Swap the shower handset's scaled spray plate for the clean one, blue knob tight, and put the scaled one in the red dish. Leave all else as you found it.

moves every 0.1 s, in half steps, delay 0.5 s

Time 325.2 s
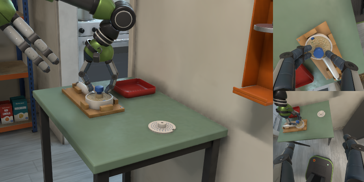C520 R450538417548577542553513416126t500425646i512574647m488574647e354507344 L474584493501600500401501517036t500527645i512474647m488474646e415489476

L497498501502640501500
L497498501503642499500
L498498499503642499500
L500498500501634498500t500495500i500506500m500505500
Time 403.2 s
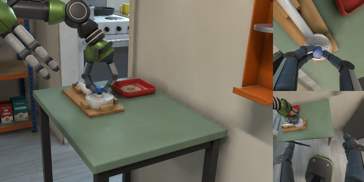C520 R450542417548577542553513416126t500425646i512574647m488574647e354511344 L475585493500600500599500486018t500518644i512482646m488483646e376513470

L498498499498636499500
L497498498497636501500
L496498500499636502500
L496498500499636502500
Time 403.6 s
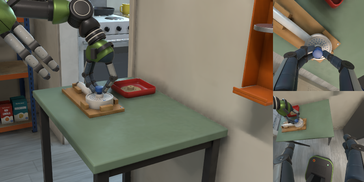C520 R450542417548577542553513416126t500425646i512574647m488574647e354511344 L474585493499600501587501451017t500517644i512483646m488483646e379512472

L496498500499636502500
L497498501499636502500
L497498501499636502500
L497498501501636503500
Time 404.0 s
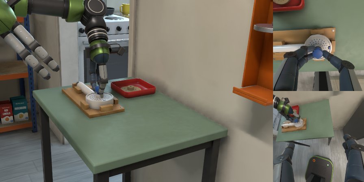C520 R450542417548577542553513416126t500425646i512574647m488574647e354511344 L474585493501600501529501404017t500517644i512483646m488484646e391507478

L497498501501636503500
L497498501501636503500
L497498501501638503500
L497498501503638502500
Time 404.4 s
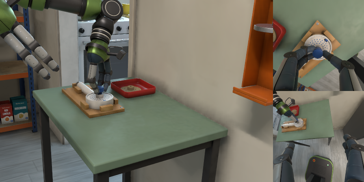C520 R450542417548577542553513416126t500425646i512574647m488574647e354511344 L474585493501600501454501411016t500517644i512483646m488484646e404500481

L497498501503638502500
L497498501503636502500
L497498501503636502500
L499498502503636499500
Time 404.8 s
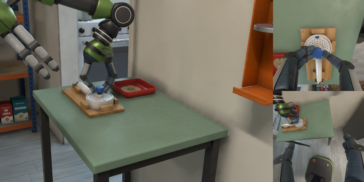C520 R450542417548577542553513416126t500425646i512574647m488574647e354511344 L474585493501600500405501468016t500517644i512483646m488484646e413494479

L499498502503638499500
L499498502503636499500
L499498502504628500500
L500498500504616500500
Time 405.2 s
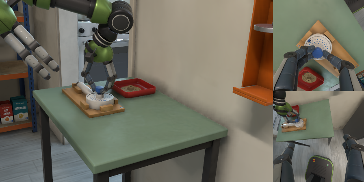C520 R450542417548577542553513416126t500425646i512574647m488574647e354511344 L474585493501600499410501543016t500517644i512483646m488484646e410498473

L500498500503602499500
L500498500503590499500t500472485i500525488
L499498502501574498500
L499498502501562498500
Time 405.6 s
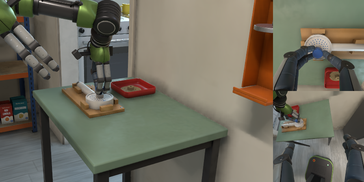C520 R450542417548577542553513416126t500425646i512574647m488574647e354511344 L474585493500600499465501594016t500517644i512483646m488484646e397506468

L499498502501546498500
L497498501501532498500
L497498501501518498500
Lt500472486i500528487m500521490
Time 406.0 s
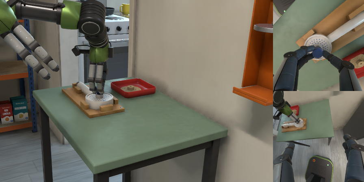C520 R450542417548577542553513416126t500425646i512574647m488574647e354511344 L474585493500600499525501597016t500517644i512483646m488484646e386510467

L496500502
hold
hold
L495500501502508501500
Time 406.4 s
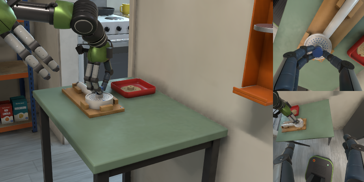C520 R450542416548577542553513416126t500425646i512574647m488574647e354511344 L475585493500600500552500586016t500517643i512481646m488486646e381512467

L496500502502516501500
L496500502502526501500
L496500502500532500500
L494500503500532500500t500474487i500530486
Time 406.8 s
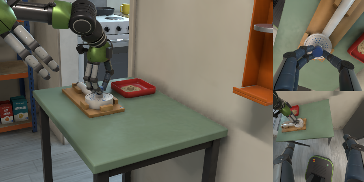C520 R450542416548577542553513416126t500425646i512574647m488574647e354511344 L475585493501600500555500584016t500516643i512481646m488486645e381512467

L494500503500528500500
hold
hold
hold
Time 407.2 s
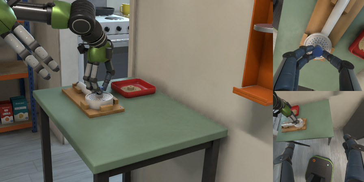C520 R450542416548577542553513416126t500425646i512574647m488574647e354511344 L475585493501600501562499579015t500516643i512480646m488487645e380512467

Li500531485m500517491
hold
hold
L494500506499498502500t500486494i500517494m500509496
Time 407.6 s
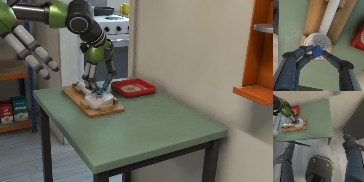C520 R450542416548577542553513416126t500425646i512574647m488574647e354511344 L475585493501600500572499570014t500516643i512480646m488488645e378513467

L493500505499496502500t500500501i500501500m500501500
L493500505499494502500t500502500i500499500m500499500
L493500505500494500500t500503500i500498500m500498500
L493496505502500501500t500503500i500497500m500497500
L493488505502506501500t500509501i500493500m500487500
L492468502501508503500t500518502i500483500m500475500
L492446502500506500500t500518501i500483499m500472499
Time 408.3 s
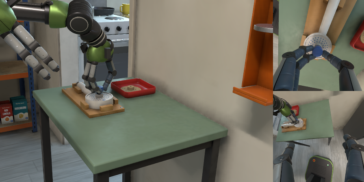C520 R450542416548577542553513416126t500425646i512574647m488574647e354511344 L475584493501600500571499570016t500516643i512479646m488488645e378513467

L488428497500500496500i500491500m500484500
L481418493501498491500i500498500m500495500
L463414488504494481500t500503500
L446416485506492473500m500502500
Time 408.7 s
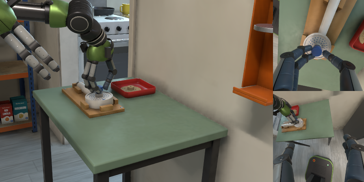C520 R450542416548577542553513416126t500425646i512574647m488574647e354511344 L475584493501600501571499570025t500520644i512474647m488483646e378513467

L429428482507490465500
L420442482508488458500m500501500
L417462480507488456500
L417480480507488456500
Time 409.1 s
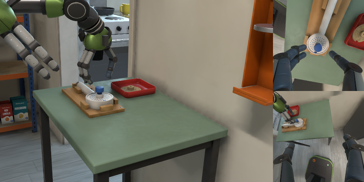C520 R450542417548577542553513416126t500425646i512574647m488574647e354511344 L473574493503600501572497569060t500538645i512461646m488460646e374514466

L420494479506488457500
L421500480506488457500
L429502480504490461500
L437502482504492465500
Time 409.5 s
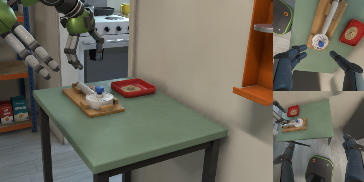C520 R450542417548577542553513416126t500425646i512574647m488574647e354511344 L464561491520598505567482572060t500539645i512462647m488461646e356516463

L450502487503494471500
L464502491501496478500
L478500494
L489500496
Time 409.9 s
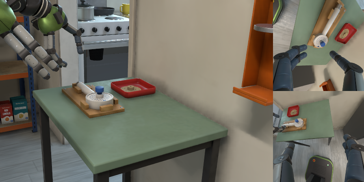C520 R450542417548577542553513416126t500425646i512574647m488574647e354511344 L452559488543590511555464576060t500539645i512462647m488462646e332513462

R500500500
hold
hold
hold
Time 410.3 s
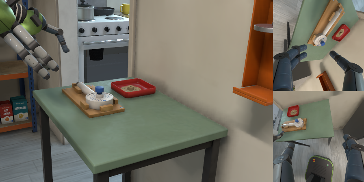C520 R450542417548577542553513416126t500425646i512574647m488574647e354511344 L443559485557580515544454577060t500539645i512462647m488462646e318508463

hold
L500500500501500498500
hold
hold
L498500499500500500500
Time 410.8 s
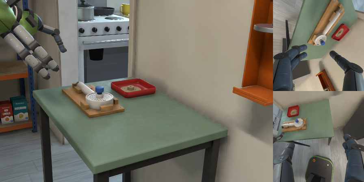C520 R450542417548577542553513416126t500425646i512574647m488574647e354511344 L442559485559579515543453577060t500539645i512462647m488462646e316508464

hold
hold
hold
hold
hold
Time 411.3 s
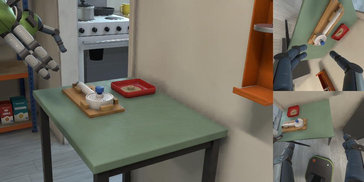C520 R450542417548577542553513416126t500425646i512574647m488574647e354511344 L442559485560578515542452577060t500539645i512462647m488462646e316508464

hold
hold
hold
hold
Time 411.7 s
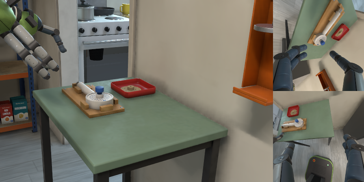C520 R450542417548577542553513416126t500425646i512574647m488574647e354511344 L442559485560579515543452577060t500539645i512462647m488462646e316508464

hold
hold
hold
hold
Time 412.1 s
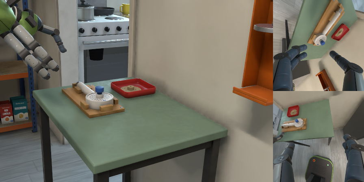C520 R450542417548577542553513416126t500425646i512574647m488574647e354511344 L442559485560579515543452577060t500539645i512462647m488462646e316508464

done
